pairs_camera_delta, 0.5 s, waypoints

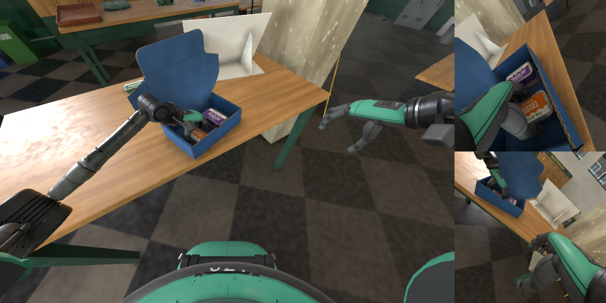R 303 -43 415, -8 49 87, -57 -74 36, 76, tips 15 1 124, 21 92 125, 4 93 126, -13 92 121, -27 94 107. L -114 -63 591, 1 58 82, -58 66 -47, 59, tips 16 -10 124, 20 -83 125, 4 -84 125, -12 -85 122, -28 -90 109. Base. Head 0 46. Camera 1264, 0 -58 -81

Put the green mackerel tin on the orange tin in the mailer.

R: position x=+0 y=+0 z=+0 grip=+1 thumb thumb_x=+0 thumb_y=-1 thumb_z=+0 index index_x=+0 index_y=+0 index_z=+0 middle middle_x=+0 middle_y=+0 middle_z=+0 ring ring_x=+0 ring_y=+0 ring_z=+0 little little_x=+0 little_y=+0 little_z=+0 | L: grip=+17 thumb thumb_x=-1 thumb_y=+9 thumb_z=+0 index index_x=+1 index_y=-10 index_z=+0 middle middle_x=+0 middle_y=-8 middle_z=+0 ring ring_x=+0 ring_y=-8 ring_z=+0 little little_x=-1 little_y=-4 little_z=-2 | base forward=+0 left=+0 turn_left=+0.0
